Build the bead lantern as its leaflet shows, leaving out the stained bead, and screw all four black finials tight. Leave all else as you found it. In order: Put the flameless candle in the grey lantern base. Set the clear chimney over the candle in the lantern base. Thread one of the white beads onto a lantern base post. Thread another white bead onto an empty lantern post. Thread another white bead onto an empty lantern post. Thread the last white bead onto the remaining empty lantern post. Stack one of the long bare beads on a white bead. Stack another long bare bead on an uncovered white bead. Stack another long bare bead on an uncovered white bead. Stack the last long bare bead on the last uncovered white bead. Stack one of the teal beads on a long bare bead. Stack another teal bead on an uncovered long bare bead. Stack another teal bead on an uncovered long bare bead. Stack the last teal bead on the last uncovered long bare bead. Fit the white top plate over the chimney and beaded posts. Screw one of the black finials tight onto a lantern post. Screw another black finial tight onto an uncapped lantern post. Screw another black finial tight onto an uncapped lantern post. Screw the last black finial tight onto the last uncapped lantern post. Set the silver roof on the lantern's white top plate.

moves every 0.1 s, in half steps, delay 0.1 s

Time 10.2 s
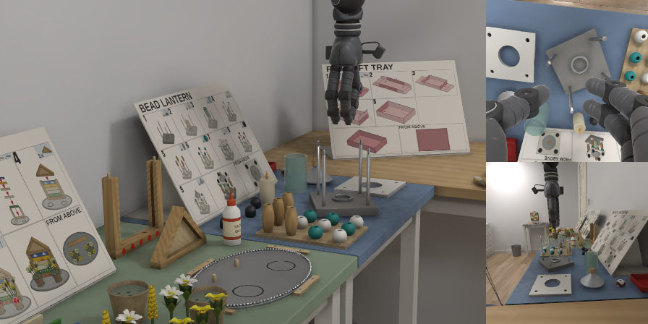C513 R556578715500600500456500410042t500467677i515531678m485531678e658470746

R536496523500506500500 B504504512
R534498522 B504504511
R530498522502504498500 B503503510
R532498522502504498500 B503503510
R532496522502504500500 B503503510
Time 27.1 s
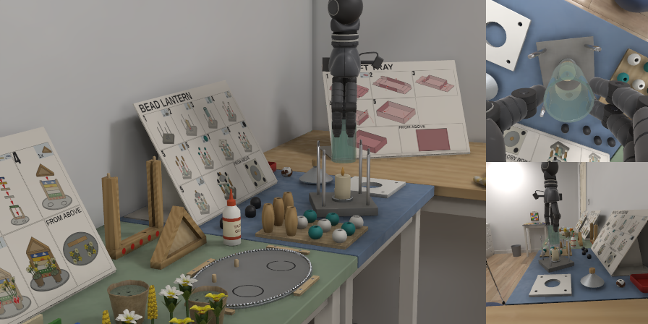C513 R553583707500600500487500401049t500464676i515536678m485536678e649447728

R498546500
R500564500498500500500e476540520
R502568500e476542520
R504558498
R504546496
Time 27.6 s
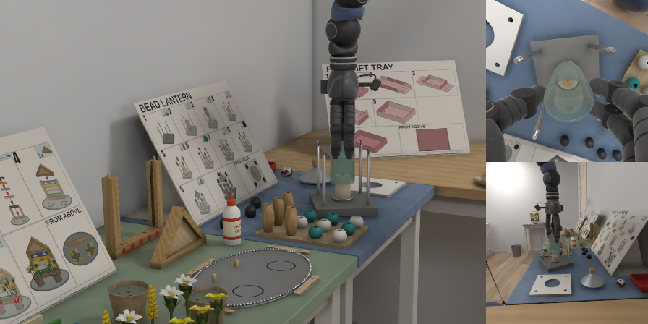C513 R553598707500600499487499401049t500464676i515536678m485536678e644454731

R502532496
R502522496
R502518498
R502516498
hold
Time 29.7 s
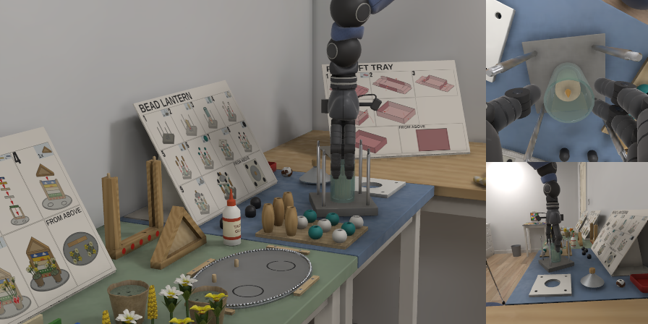C513 R553607707500600499487499401064t500456676i515543678m485542678e641460734

R502460498
R502462496
R502476498
hold
hold
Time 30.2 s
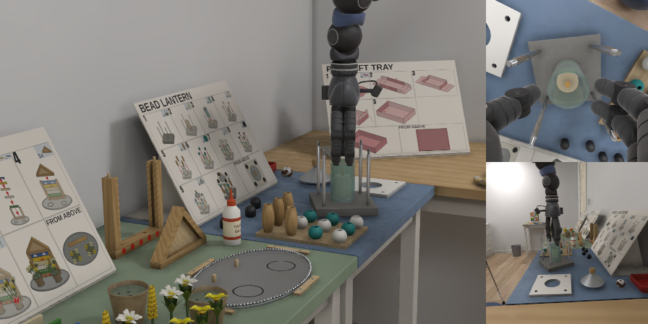C513 R553599707500600500487500401064t500456676i515543678m485542678e644456732

hold
R500474492t500504500i500496500m500496500
R500452480500498500500t500512500i500488500m500488500
R495450452500494500500i500488500m500488500e490468480
R491464424500490500500t500512500i500488500m500488500
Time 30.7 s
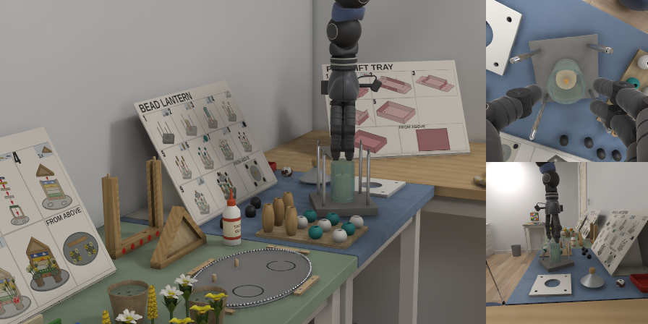C513 R553594705500600500488500401051t500463677i515536678m485536678e644451730

R487488406500486500500t500502500i500498500m500498500
R487510402500484500500t500506499i500496499m500495499
R487524402500486500500t500501500i500499500m500499500
R487528402498486500500t500505499i500495499m500495499
R489534406498486500500t500501500i500498500m500498500
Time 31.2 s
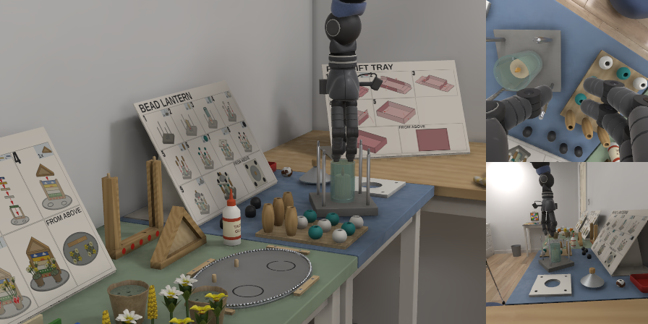C513 R549594683500600501499501400035t500471676i515529678m485528678e630447724

R491538406498486502500t500503500i500498500m500498500
R489540406498486502500t500507498i500496499m500495499
R489542408498486502500t500501500i500499500m500499500e411508461
R487546410498486500500t500498501e407510455
R489546414498488500500i500501501m500502501e413522461
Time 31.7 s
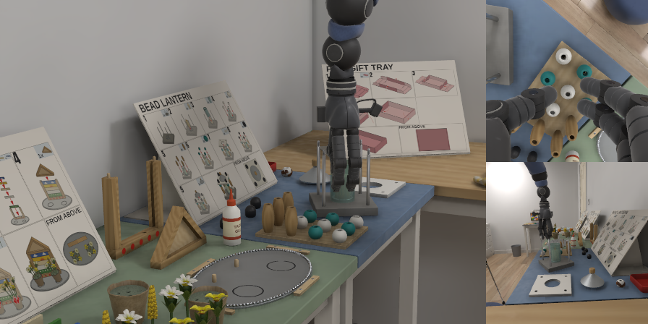C513 R545606656500600501513501401026t500476675i515525677m485524677e600447710

R491540430498490502500e436540485
R495530450496492502500e460552509
R500514474e484540516
Re498520512
R502498496
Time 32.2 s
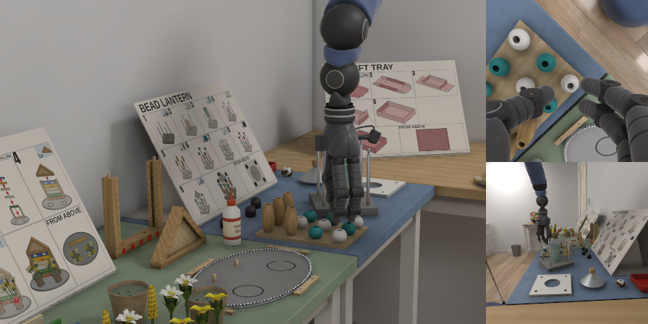C513 R543614643500600500520500402030t500473677i515526678m485526678e589454708

hold
hold
hold
R500496500
hold
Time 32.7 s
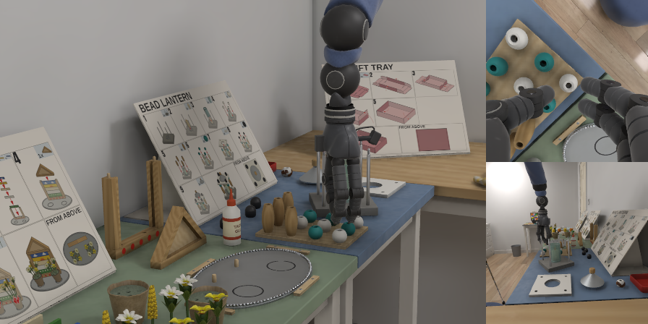C513 R543615642500600499520499402030t500473677i515526678m485526678e590454708

hold
hold
R502514498
R504530496502500500500
R502540496
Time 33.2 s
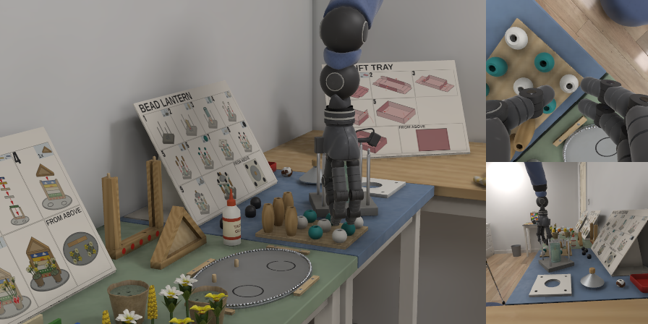C513 R543618642500600500520500402030t500473677i515526678m485526678e587456708

R502538498
R502530498
R502522498
R502510498
hold
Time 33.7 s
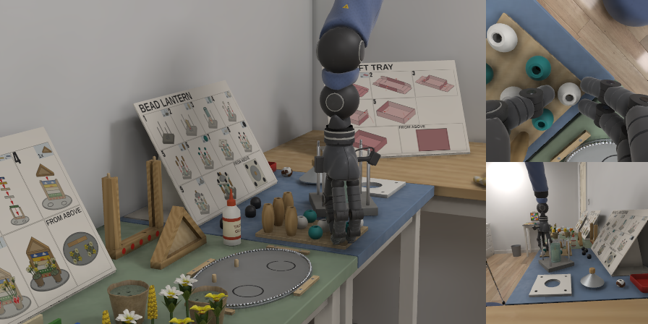C513 R543626642500600500520500402030t500473677i515526678m485526678e582461707

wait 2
R502498498t500504500i500496500m500496500
Rt500505500i500495500m500495500
Rt500505500i500495500m500495500
Rt500505500i500495500m500495500
Rt500500499i500495500m500499500
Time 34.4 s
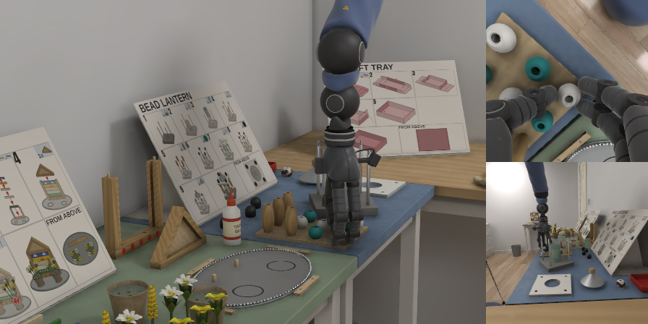C513 R543626642500600500520500402023t500477677i515522678m485522678e582461707

Rt500503499i500498499m500498499
Rt500507497i500496498m500494498
Rt500512496i500494497m500492497
R502494498t500509497i500495498m500494498
R502478498m500494498
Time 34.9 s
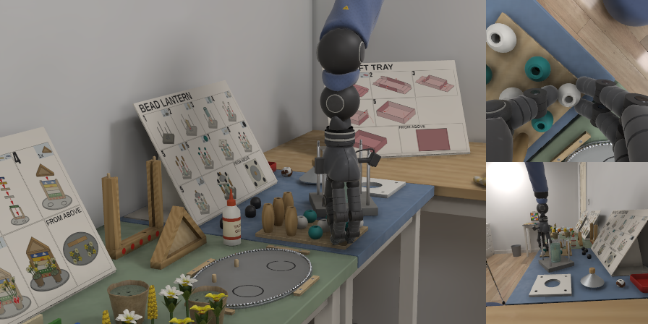C513 R543626642500600500520500402020t500478676i515520678m485521678e582461707

R502460502i500494498
R508450520
R515448540t500508497m500494498
R521446562
R523442578500500500500t500510497i500493498m500493498
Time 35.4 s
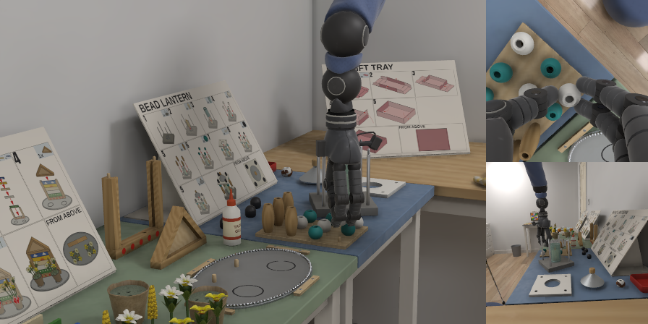C513 R544616647500600500520500402019t500479676i515520678m485520678e592456711

R525442584t500511496i500492497m500492497
R525444586
R525448582m500491497e601510547
R523450582
R523452580
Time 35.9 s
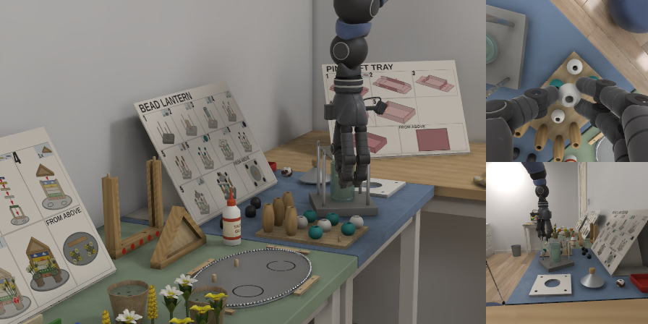C513 R551601671499600499520499402019t500479676i515520677m485520678e627456729

R523452578
R523454578e576500517
R523456580e570480503
R525456582e568476497
R525454586e568482499
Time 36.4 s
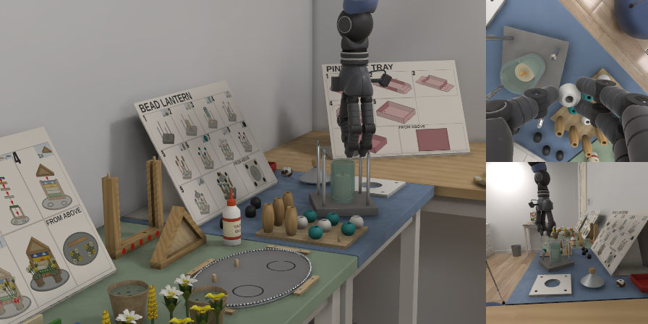C513 R556591690499600499520499402019t500479676i515520677m485520678e645456733

R527454590e566486499
R527458596e560484495
R527468592
R521488570
R515502546
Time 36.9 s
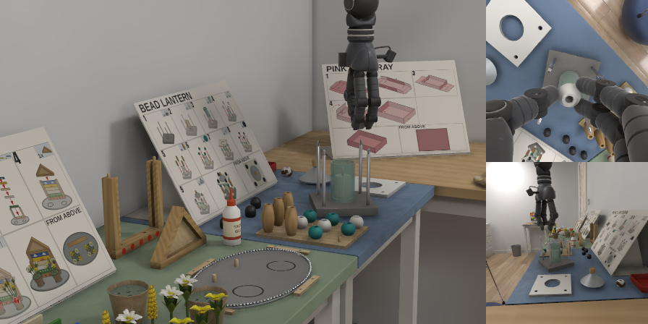C513 R564580716499600499520499402019t500479676i515520677m485520678e665452732

R506504520
R504500504
hold
hold
hold
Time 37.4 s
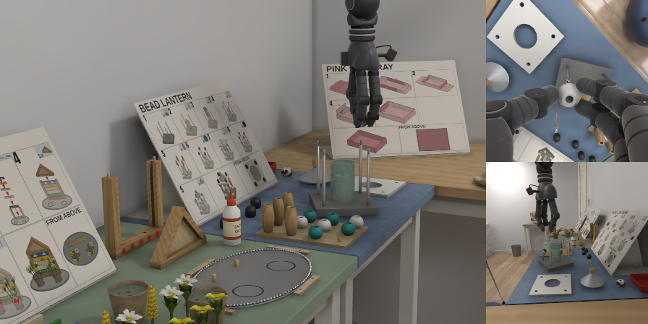C513 R565581720500600500520500402019t500479676i515520677m485520678e665452732

hold
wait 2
R502514498502498502500
R502530498
R502534498500500502500
R500528498
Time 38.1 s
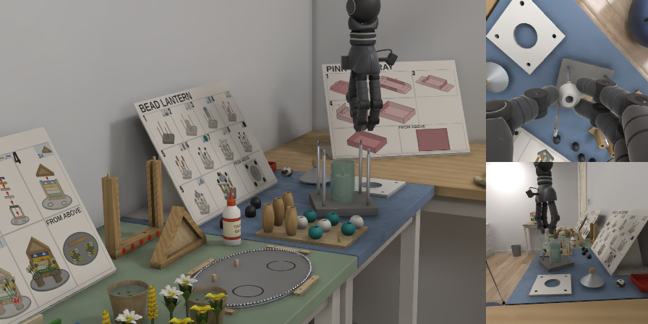C513 R565585720499600501521501402019t500479676i515520677m485520678e665454733

R502524496
R502524496
R502528498
R502534498
R502546498
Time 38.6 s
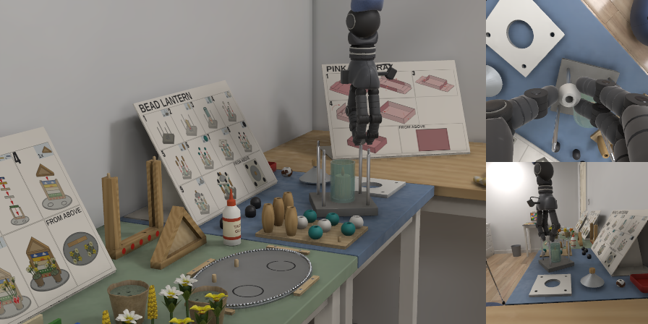C513 R565594720499600500520500402019t500479676i515520677m485520678e662460736

R502558498
R502566498
R502566498e482548520
R502560496502500502500e482542516
R502552496
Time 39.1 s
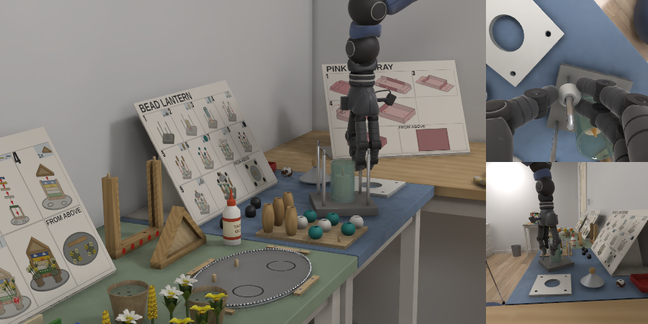C513 R565609720499600500520500402019t500479676i515520677m485520678e659469740

R502538498
R502526498
R502512498
hold
hold
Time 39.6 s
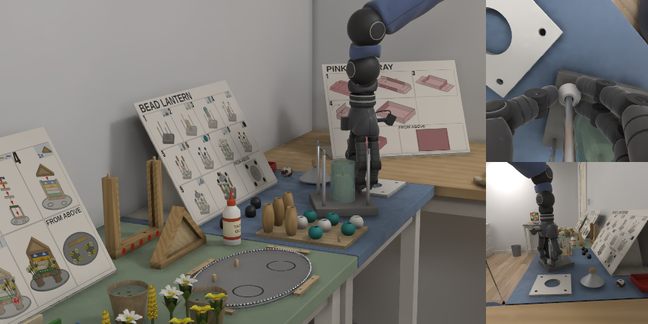C513 R565619720498600501520501402019t500479676i515520677m485520678e656476743

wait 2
Rt500506498i500496499m500496499
Rt500501500i500499500m500499500
Rt500498500i500502500m500502500
Rt500497500i500503500m500503500
Rt500497500i500504500m500504500
hold
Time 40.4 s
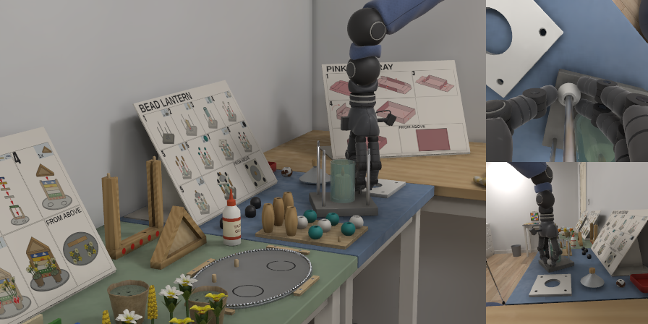C513 R565619720498600501520501402023t500476677i515522678m485522678e656476743

Rt500498500
Rt500498500i500501500m500501500
R502482498i500501500m500501500
R502456498
R502426498500500500500
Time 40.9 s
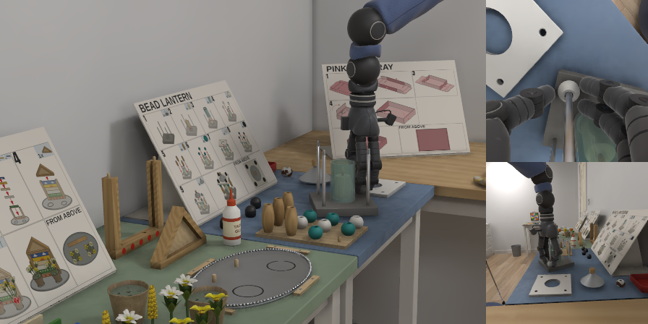C513 R565618720498600501520501402029t500473677i515525678m485525678e656475742

R502404498498500498500
R500392498
R500392498
R500406486500498498500
R495430464500494498500e496462480
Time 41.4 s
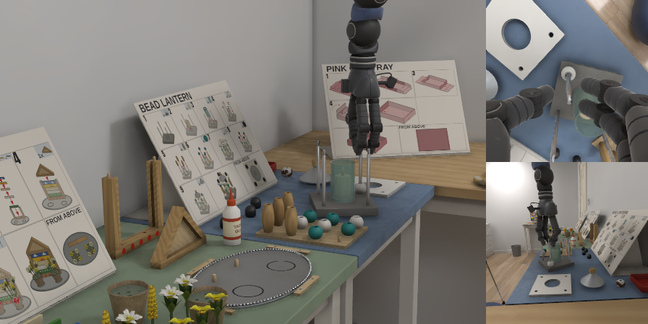C513 R565595720499600500520501402030t500473677i515525678m485526678e663460736

R489458438498488498500e480476488
R485482412498482498500
R483502396500478500500
R482514392500478500500
R484522394498478500500
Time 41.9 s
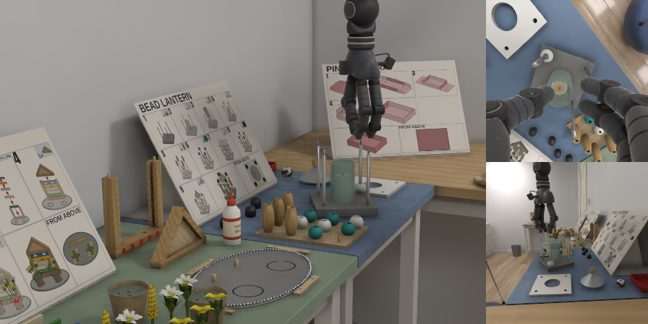C513 R561586700500600501534501406030t500473677i515525678m485526678e652453732

R485530398498478500500e428504493
R487540404498480502500e418484475
R487546412498482502500e409468459
R489552418498484502500e407476459
R491564428498486502500e408500469
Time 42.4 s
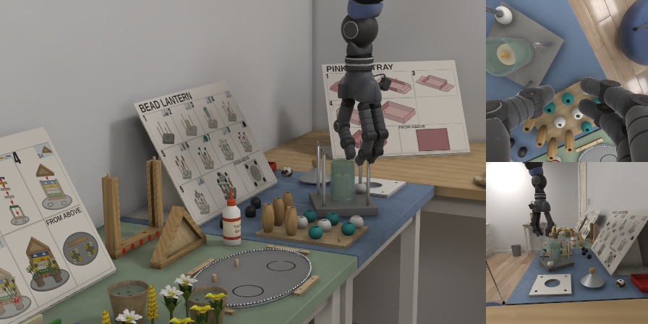C513 R557597675500600501551501414030t500473677i515525678m485526678e627446723

R491572444496488502500e416524483
R495568464496492502500e436538497
R498556482498496502500e458540507
R502532492
hold
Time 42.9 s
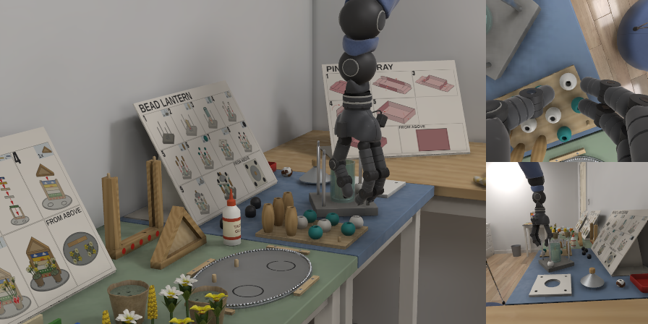C513 R555614664500600501558500418030t500473677i515525678m485526678e610452719

hold
hold
R500516500
R500532500
R502540500
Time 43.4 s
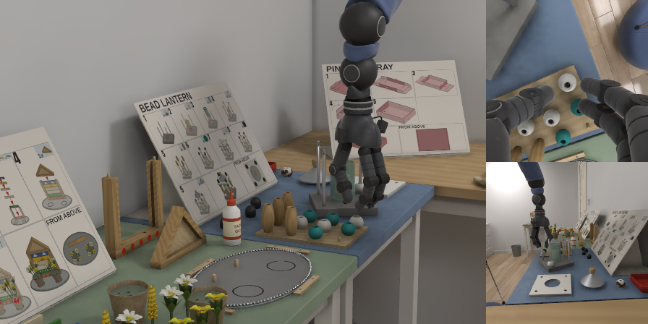C513 R554615664500600500558500418030t500473677i515525678m485526678e609453719

R502536500
R502530498
R502522498
R502510498
hold
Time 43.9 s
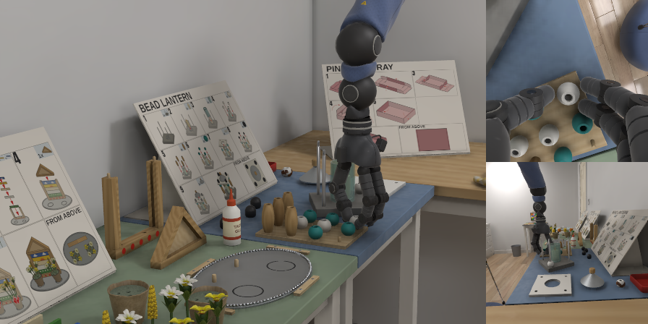C513 R555625664500600500558500418030t500473677i515525678m485526678e604459720

hold
R502498498t500504500i500496500m500495500
Rt500505500i500495500
Rt500505500m500495500
Rt500505500i500495500m500495500
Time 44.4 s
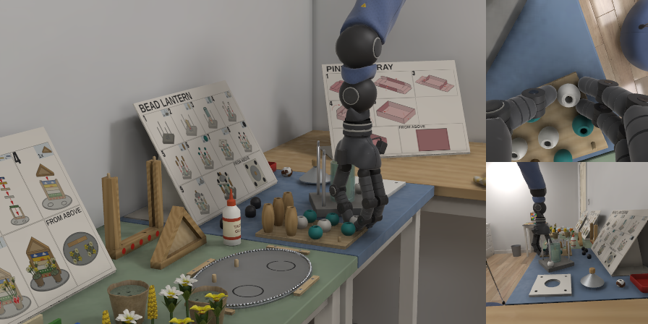C513 R555626664500600500558500418023t500476677i515522678m485522678e603459720

Rt500500499i500495500m500499500
Rt500502499i500499499m500498499
Rt500506498i500497499m500495498
Rt500511497i500495498m500492498
R502492498t500510497m500493498
